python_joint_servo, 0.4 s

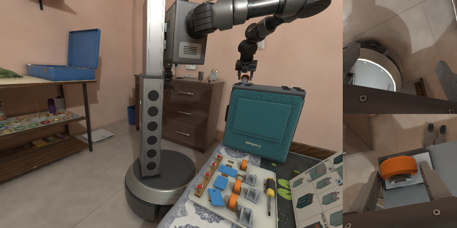R joints 105 32 -114 137 -47 -37 -39, 469 -103 918, 48 42 -77, 67 -75 1, 57. L joints 56 96 -124 123 -25 -26 11, 131 525 674, 0 -1 -100, 100 4 0, 110. Torso joints 674. Base. Camera -270 -944 959, 29 91 -29, 96 -28 6
right.servo_j([1.825, 0.563, -1.996, 2.395, -0.815, -0.644, -0.672])
right.gripper.move(0.057)
left.servo_j([0.974, 1.679, -2.156, 2.139, -0.442, -0.456, 0.187])
left.gripper.move(0.110)
torso.move(0.674)
base.move(0.000, 0.000, 0.000)

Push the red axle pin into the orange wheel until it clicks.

right.servo_j([1.873, 0.560, -1.986, 2.413, -0.838, -0.609, -0.626])
left.servo_j([0.973, 1.679, -2.157, 2.138, -0.440, -0.455, 0.186])
